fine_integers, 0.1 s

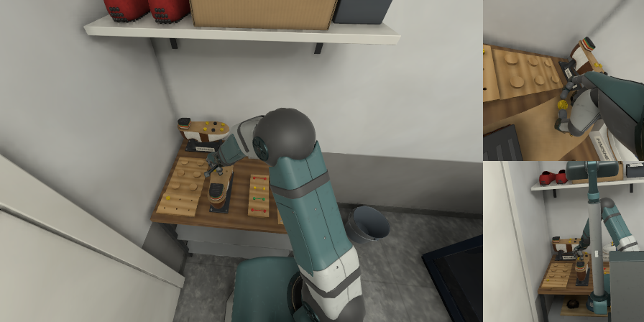R 521 343 128, 0 0 -100, 82 58 0, 10, tips 12 29 107, 25 65 108, 6 44 67. Base. Head 5 50. Camera 17 180 813, 64 6 -77, 9 -100 0
52070,34339,12779,14425,27878,36,1017,1220,2930,10663,2452,6472,10823,621,4423,6690,0,0,0,879,8743

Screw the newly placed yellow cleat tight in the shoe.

52078,34333,12791,14430,27870,31,478,619,3382,10613,2847,5862,10773,622,4427,6764,2,0,-4,893,8744
